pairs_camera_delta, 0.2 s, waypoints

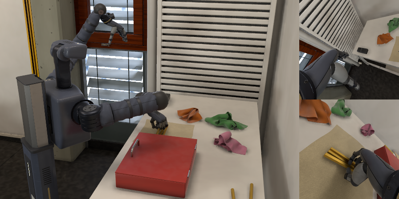R 58 179 2038, 0 93 38, 97 10 -23, 3, tips 18 33 107, 20 56 108, 6 45 63, -10 43 56, -22 42 51. L -194 -357 2139, -1 93 37, -79 22 -57, 96, tips 15 12 123, 21 -106 124, 4 -106 125, -13 -107 122, -28 -104 102. Base. Camera 1747, 0 -93 -38

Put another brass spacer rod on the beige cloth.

R: position x=-1 y=+2 z=+1 grip=-3 thumb thumb_x=-1 thumb_y=+2 thumb_z=-2 index index_x=+0 index_y=-6 index_z=-4 middle middle_x=+0 middle_y=+0 middle_z=+0 ring ring_x=+0 ring_y=+0 ring_z=+0 little little_x=+1 little_y=-1 little_z=+0 | L: position x=+0 y=+0 z=+0 | base forward=+0 left=+0 turn_left=+0.0
